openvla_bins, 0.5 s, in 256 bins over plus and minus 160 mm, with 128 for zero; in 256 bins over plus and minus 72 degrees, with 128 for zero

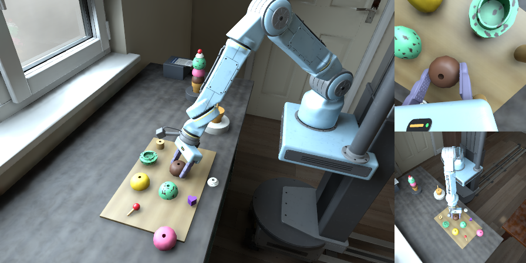R -72 99 882, -46 82 33, -48 -55 69, 55. Camera 1398, 6 -80 -60

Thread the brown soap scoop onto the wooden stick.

149 84 129 126 151 146 186
